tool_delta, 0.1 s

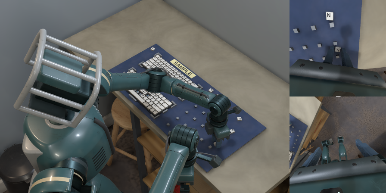R 36 1107 699, 0 100 0, -5 0 -100, 110. L 177 1367 1039, 0 100 0, 28 0 -96, 24. Base. Camera 1395, -5 72 69, 100 7 0

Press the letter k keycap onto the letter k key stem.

R500500500 L500500502500500500500 B500500500
